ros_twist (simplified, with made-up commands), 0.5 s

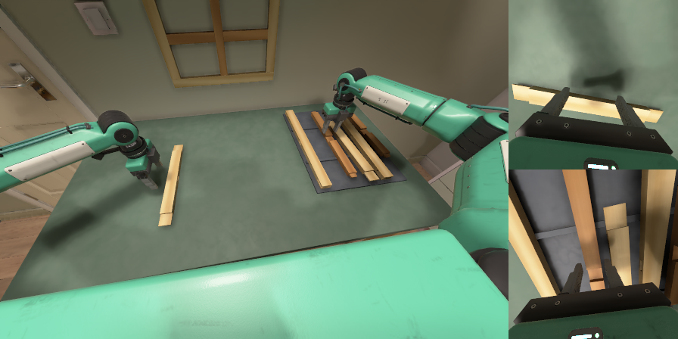R 663 -429 855, -1 0 -100, 1 -100 0, 41. L 526 282 851, 0 0 -100, 100 2 0, 90. Base. Head -9 53. Camera 129 -12 1344, 60 -9 -80, -15 -99 0

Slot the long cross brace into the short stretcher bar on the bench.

right_twist: {linear: {x: 0.000, y: 0.000, z: -0.041}, angular: {x: 0.00, y: 0.00, z: 0.00}}
right_gripper: {position: 0.041}
left_twist: {linear: {x: 0.000, y: 0.000, z: -0.001}, angular: {x: 0.00, y: 0.00, z: 0.00}}
left_gripper: {position: 0.090}
cmd_vel: {linear: {x: 0.000, y: 0.000}, angular: {z: 0.000}}
head: {pan: 0.00, tilt: 0.00}
